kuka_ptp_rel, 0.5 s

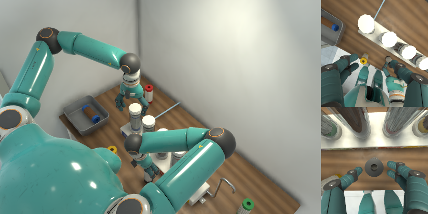R joints 99 35 -101 127 -116 75 40, 325 -44 111, 25 -4 -97, -18 -98 -1, 56, tips 0 -37 145, 12 36 146, -12 37 147. L joints 108 56 -81 110 -74 85 3, 409 98 298, 1 1 -100, 29 -96 0, 73, tips 0 46 146, 12 -45 146, -12 -45 146. Torso joints 478. Base. Camera -143 -412 1128, 56 38 -73, 60 -80 4

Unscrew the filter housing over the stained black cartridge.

R: PTP_REL {A1 4.41, A2 14.14, A3 8.25, A4 4.68, A5 14.35, A6 0.67, A7 8.59}
R: GRIP(69.9)
L: PTP_REL {A1 -2.95, A2 -9.95, A3 3.38, A4 -7.94, A5 -3.83, A6 3.04, A7 -58.91}
L: GRIP(73.3)
